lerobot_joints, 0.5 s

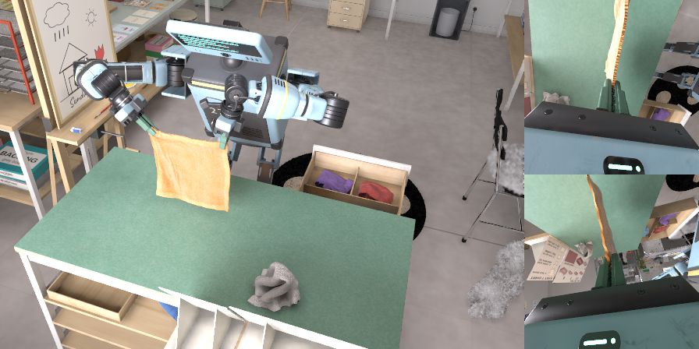R joints 128 58 -78 108 -51 70 -37, 467 -156 1111, 2 72 -69, -100 2 0, 3. L joints 141 31 -83 97 115 -94 -22, 473 91 1119, 1 -20 -98, -100 4 -2, 3. Torso joints 386. Base. Camera 1664 538 2019, -75 -20 -63, -28 96 4
{"right_j1.pos": 128.4, "right_j2.pos": 58.2, "right_j3.pos": -78.1, "right_j4.pos": 108.4, "right_j5.pos": -51.2, "right_j6.pos": 69.8, "right_j7.pos": -36.6, "right_grip.pos": 3, "left_j1.pos": 140.8, "left_j2.pos": 31.3, "left_j3.pos": -83.5, "left_j4.pos": 97.4, "left_j5.pos": 115.1, "left_j6.pos": -93.8, "left_j7.pos": -21.7, "left_grip.pos": 3, "t1.pos": 385.8, "forward.pos": 0.0, "left.pos": 0.0, "turn_left.pos": 0.0}

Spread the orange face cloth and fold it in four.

{"right_j1.pos": 126.6, "right_j2.pos": 66.5, "right_j3.pos": -78.0, "right_j4.pos": 124.9, "right_j5.pos": -54.0, "right_j6.pos": 64.1, "right_j7.pos": -30.2, "right_grip.pos": 0, "left_j1.pos": 139.7, "left_j2.pos": 36.6, "left_j3.pos": -82.6, "left_j4.pos": 114.4, "left_j5.pos": 115.5, "left_j6.pos": -89.3, "left_j7.pos": -11.2, "left_grip.pos": 0, "t1.pos": 385.8, "forward.pos": 0.0, "left.pos": 0.0, "turn_left.pos": 0.0}
